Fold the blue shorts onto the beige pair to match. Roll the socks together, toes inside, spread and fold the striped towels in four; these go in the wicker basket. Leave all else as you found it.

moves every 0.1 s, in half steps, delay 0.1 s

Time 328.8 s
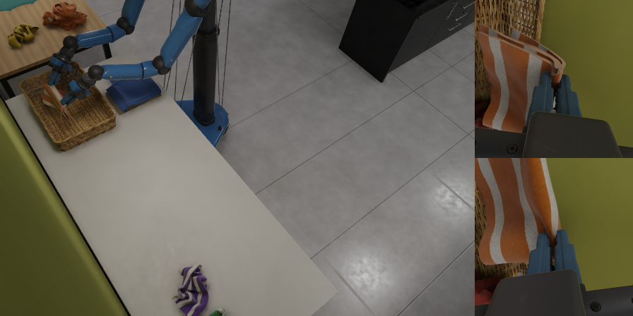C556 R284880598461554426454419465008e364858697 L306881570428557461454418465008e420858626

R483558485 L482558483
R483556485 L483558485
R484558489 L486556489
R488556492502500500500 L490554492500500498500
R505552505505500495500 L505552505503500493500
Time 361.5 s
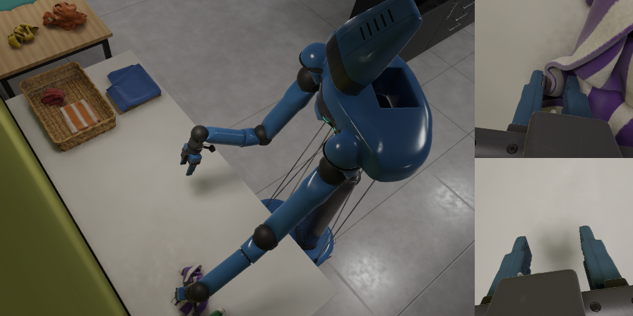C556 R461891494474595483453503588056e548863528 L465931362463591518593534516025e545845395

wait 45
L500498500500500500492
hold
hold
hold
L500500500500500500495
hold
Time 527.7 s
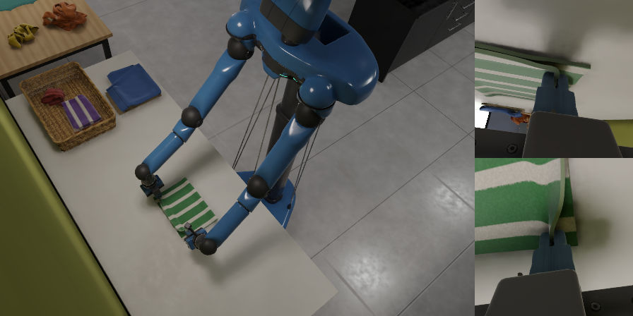C556 R428932479519598503422517439003e467840529 L468932432459574553422502438003e540850452

hold
hold
hold
R500498500
hold
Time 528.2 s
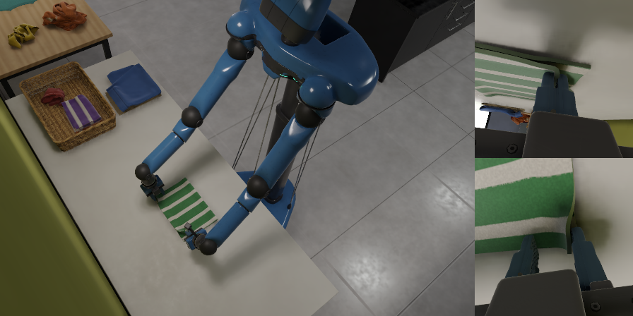C556 R428932479519598503422517439042e467840529 L468932432459574553422501438007e540849451

hold
hold
hold
L500498500
R495498495497500505500 L495496495497500505500
R488494490492500510500 L488494490492500510500
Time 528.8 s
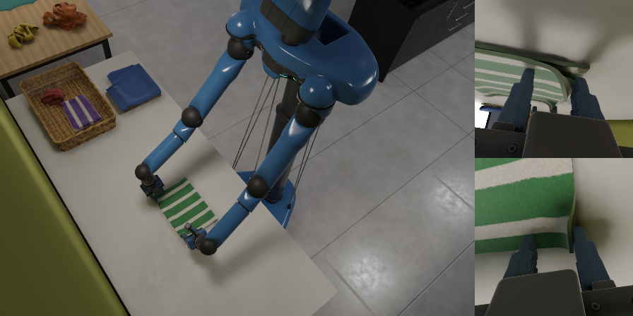C556 R428932479519598503422517439042e467840529 L468932432459574553422502438043e540849451

R483488487487500517500 L483490485487500515500
R478482484484500522500 L478482482483500520500
R483474485484500522500 L480472483483500518500
R487464488485500517500 L483464487483498516500
R490458492487500515500 L488458490482498514500
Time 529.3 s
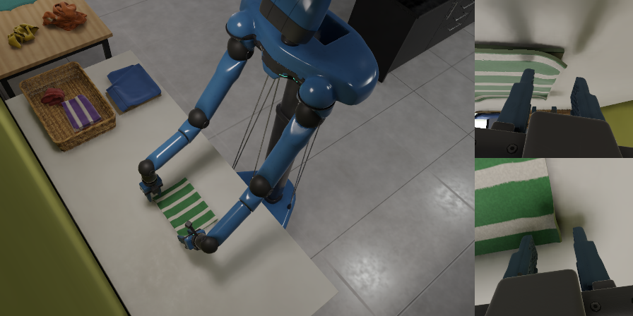C556 R424928475503600492421497438042e475851537 L463927428449574544422483439043e544854455

R491452496489500514500 L490454492482498512500
R493450497491500514500 L490452492482498510500
R495452495490500512500 L491452494482498510500
R495462497492500510500 L493460495485498509500
R496474499495500507500 L495472497491498506500
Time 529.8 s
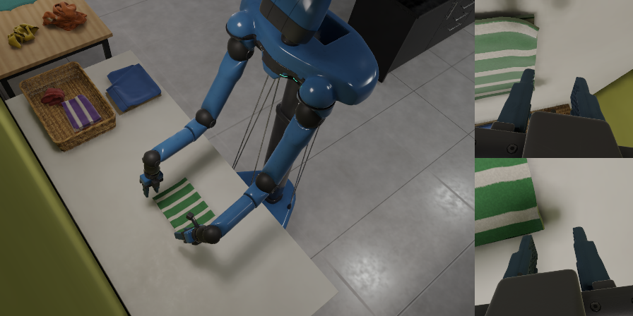C556 R421915473490598481423480440042e482858544 L460915425440575530427464442043e551861464

R498486498
R500496498498500500500 L498496498
L500500498
hold
L502500502498500500500
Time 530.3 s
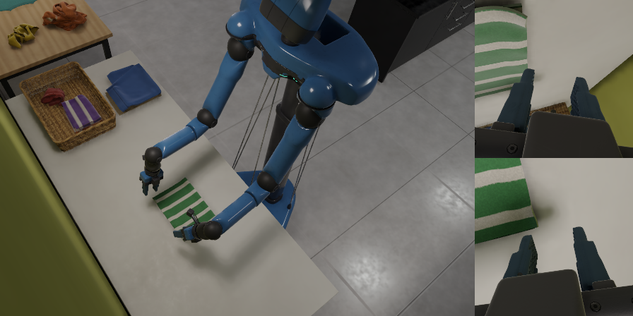C556 R421911473487597478424476440042e483859545 L459911424438574526428460443043e552862465

hold
R504500501500504500497 L499500504498504500497
R513500504498510498500 L495500507496508499500
R526502509495518497500 L494504511493516495500
R537504513495526495500 L494506520490524492494
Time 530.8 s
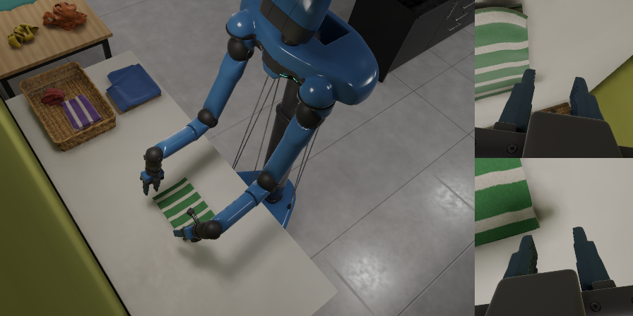C556 R422911473486596478421476443042e484860546 L459911425439575526426459446040e552862466

R542504514493530495486 L492504524488528490488
R543504512493530495500 L492504522486528491500
R543506514493530495495 L492506524486530492494
R543504514493532493500 L492506522486530492500
R543504512493532493494 L492506522486528492494
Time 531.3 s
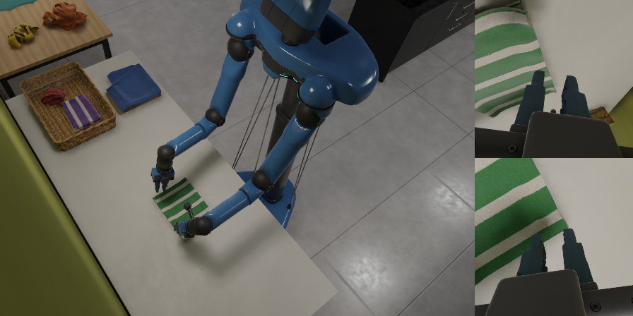C556 R433913477484596476408476468022e493865553 L457913431453582531413460472022e545859464

R541504512493530495500 L492504522486528491500
R543506514493530495494 L492504522486528491495
R543506514493532495500 L492506520486528492500
R543506512493532493500 L492506520486530492500
R541508510493530493500 L494508522486530491500
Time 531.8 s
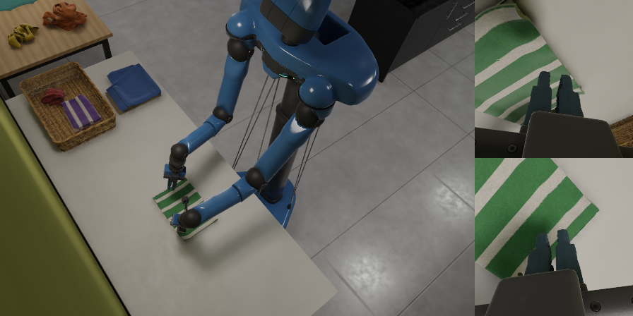C556 R445914480481595474402480500010e502869561 L454915437468590530406466502011e538856465

R540510506493530495500 L494510522486528491500
R540512504493532495500 L492514522488528492500
R539514501493530495508 L492514520488528492507
R538516497493530495500 L492516522486528491500
R538520495493532493519 L492518524486528492518
